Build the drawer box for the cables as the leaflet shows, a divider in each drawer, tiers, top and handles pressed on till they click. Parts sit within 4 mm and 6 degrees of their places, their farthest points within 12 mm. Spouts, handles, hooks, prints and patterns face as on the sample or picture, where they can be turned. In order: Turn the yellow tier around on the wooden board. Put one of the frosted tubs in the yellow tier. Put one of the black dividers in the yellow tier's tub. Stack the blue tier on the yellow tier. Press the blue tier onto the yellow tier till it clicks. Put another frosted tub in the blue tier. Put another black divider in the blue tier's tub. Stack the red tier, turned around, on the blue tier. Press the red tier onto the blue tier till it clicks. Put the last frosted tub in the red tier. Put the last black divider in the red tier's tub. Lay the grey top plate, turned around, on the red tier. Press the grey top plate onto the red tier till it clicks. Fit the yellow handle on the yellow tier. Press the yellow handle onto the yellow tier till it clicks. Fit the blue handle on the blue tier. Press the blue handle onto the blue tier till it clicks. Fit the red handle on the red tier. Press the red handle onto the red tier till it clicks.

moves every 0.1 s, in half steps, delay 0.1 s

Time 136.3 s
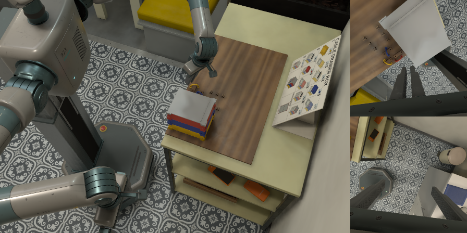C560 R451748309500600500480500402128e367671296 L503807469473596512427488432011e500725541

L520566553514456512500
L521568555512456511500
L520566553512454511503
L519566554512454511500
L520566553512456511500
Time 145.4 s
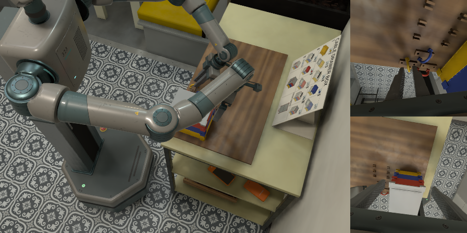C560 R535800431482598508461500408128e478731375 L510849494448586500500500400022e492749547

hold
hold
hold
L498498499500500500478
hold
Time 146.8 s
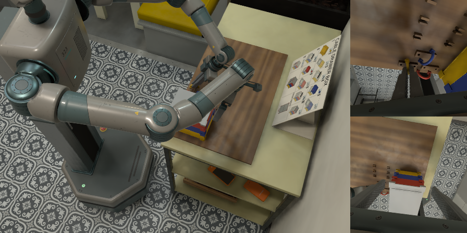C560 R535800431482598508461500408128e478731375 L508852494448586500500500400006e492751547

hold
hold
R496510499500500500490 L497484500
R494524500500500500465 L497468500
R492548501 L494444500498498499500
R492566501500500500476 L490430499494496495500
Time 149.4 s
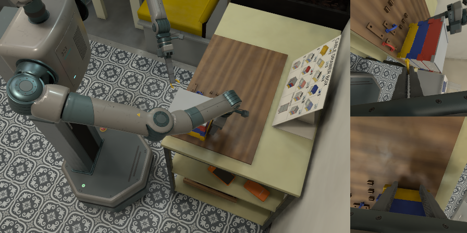C560 R531850432482598507461500408060e472757387 L483831482520557420523418447006e441748603

L483504477485490490500
L483504480485490490500
L483506480485488490500
L483512474484488488500
L481520464479486487500
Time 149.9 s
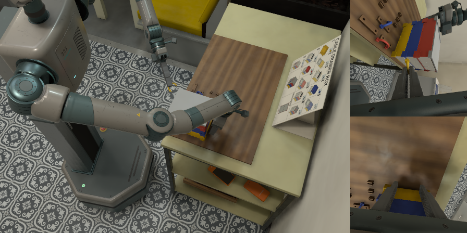C560 R531850432482598507461500408060e472757387 L480831478528547416520412457006e431759603

L480526459476484485500
L475534449473480482500
L471540440469478478500
L469548433466474478500e404622413
L468552430464474477500e424614401
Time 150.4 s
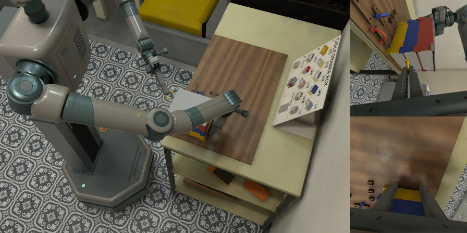C560 R531850432482598507461500408060e472757388 L476837470541529414514404475006e411780595

L478552431466476478500e448604396
R497498500 L491550434472480481500e469592396
L508538446481486486500e492568416
L520526462e516542445
L521512479e524518473
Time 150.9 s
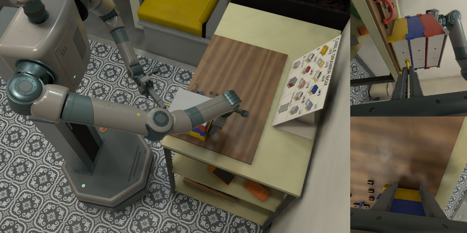C560 R530850432482598508461500408060e472757388 L472848456557502418502400499006e400801575

Le521506489
L504500495500500500500
hold
hold
hold
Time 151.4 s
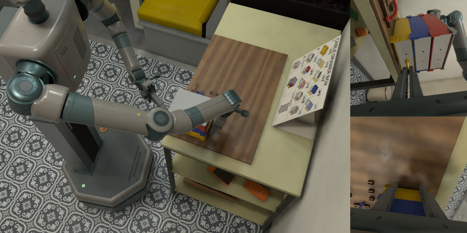C560 R530850432482598507461500408060e472757388 L475850454558500419500400500006e403803571

R496498499 L501498498500498500500
R494498500 L505500497498496499500
L511500496
R493498502 L514500496498494496500
R490498502 L515498495500496497500
R489498504 L514498493
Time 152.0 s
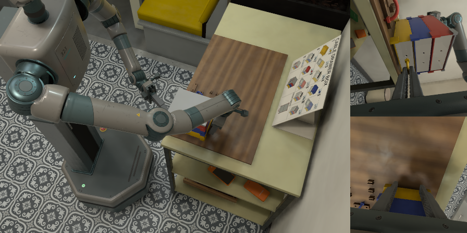C560 R530850433482598507461500408060e472757388 L477850453560499420500400501006e403804570

R490496502500498500500 L511498494
R490496502 L511498494
L508498494
R493498502 L507498495
hold
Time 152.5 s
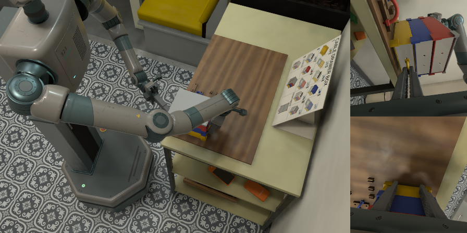C560 R529850433482598507462500408060e472757386 L480850452561498421499400501006e404805568

R494498500
hold
hold
L500498497500500500513
hold
hold
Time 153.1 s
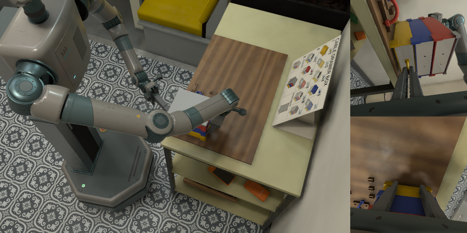C560 R528850434482598507462500408060e472757386 L480850452561499421499400501011e404805568

hold
L494498500
L486498507
L477498511
L469498518
L466498518
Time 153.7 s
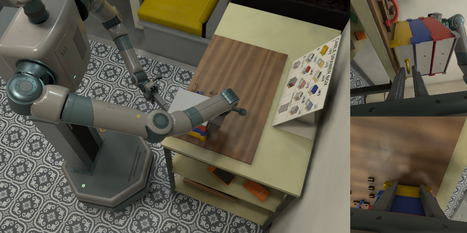C560 R528850434482598507462500408060e472757386 L479850453561499421499400501019e403805569

L475498513
L485498505498500499488
L494498495500500500500
L498500487500500500486
L502498486
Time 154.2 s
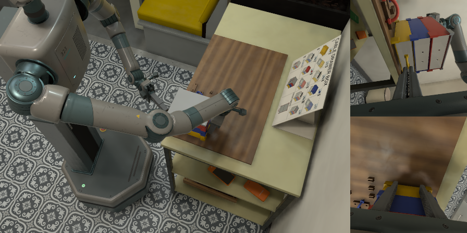C560 R528850434482598507462500408060e472757386 L475850455561498421499400501004e401804571

R496498499 L506498487
R490500502 L512498489
R483502504 L515498489
R475504507 L521498489
R468508512 L527498487
